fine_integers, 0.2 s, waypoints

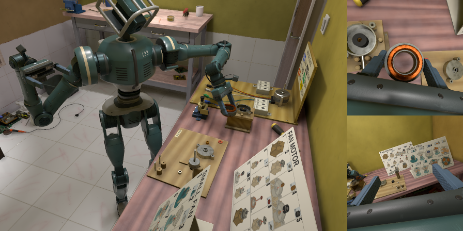R 282 -352 380, 85 53 -7, 53 -85 -2, 110. L 429 372 144, 50 23 -83, 43 -90 1, 76. Base. Camera 1212 -329 804, -73 37 -57, 44 90 3
28234,-35152,38026,-19764,-5473,-18339,11000,42925,37230,14397,-28295,-6492,-8564,7607,0,0,0

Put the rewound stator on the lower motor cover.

28224,-35187,38011,-19766,-5470,-18342,11000,42062,42302,15747,-27841,-7523,-8434,7245,-1,-1,0
